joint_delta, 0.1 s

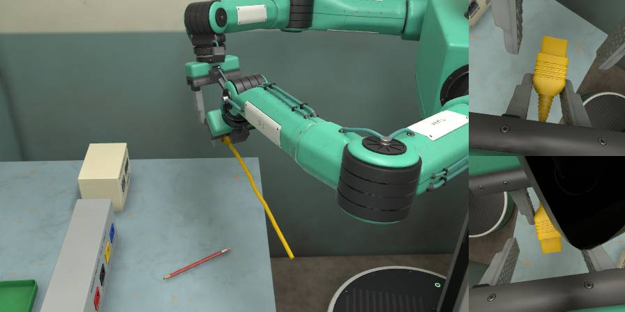R joints 91 -2 -75 65 99 -95 -56, 601 158 1101, -17 24 -96, 82 58 0, 70. L joints 110 58 -110 116 98 -47 1, 583 188 1055, 32 -48 -82, -82 -57 2, 33. Torso joints 643. Camera 380 1184 1709, 15 -81 -57, -98 -18 0

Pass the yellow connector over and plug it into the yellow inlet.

R523530513512523474494500 L501499501500501498501467 T499
